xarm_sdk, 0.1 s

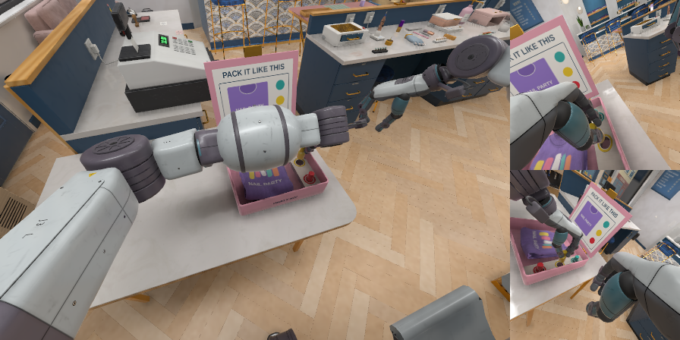R 545 -565 213, 0 0 -100, 87 50 0, 25, tips 21 35 154, 30 81 155, 6 81 154. L 603 -367 121, 8 -17 -98, -100 -1 -8, 9, tips 22 -41 153, 30 -66 154, 5 -73 154. Base. Head -20 52. Camera 193 -26 621, 58 -21 -79, -34 -94 0
right.set_servo_cartesian([544.8, -565.2, 212.8, -179.7, 0.0, 119.9])
right.set_gripper_position(180)
right.move_thumb(21.4, 35.0, 153.6)
right.move_index(29.8, 80.8, 154.8)
right.move_middle(5.8, 80.6, 154.2)
left.set_servo_cartesian([603.5, -366.8, 120.6, -175.2, -9.6, -90.5])
left.set_gripper_position(62)
left.move_thumb(21.6, -40.6, 152.9)
left.move_index(30.0, -65.9, 153.8)
left.move_middle(5.2, -73.4, 154.3)
base.move(0.0, 0.0, 0.0)
head.move(-20.0, 51.9)

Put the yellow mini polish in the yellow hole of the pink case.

right.set_servo_cartesian([544.7, -565.3, 212.7, -179.7, 0.0, 119.9])
right.move_thumb(21.6, 35.0, 153.7)
right.move_index(29.9, 81.0, 154.9)
right.move_middle(5.8, 80.3, 154.9)
left.set_servo_cartesian([603.7, -369.0, 111.6, -175.1, -9.6, -90.5])
left.set_gripper_position(0)
left.move_thumb(21.6, -48.4, 150.9)
left.move_index(29.8, -63.9, 153.0)
left.move_middle(5.8, -67.9, 151.8)
head.move(-19.9, 51.9)
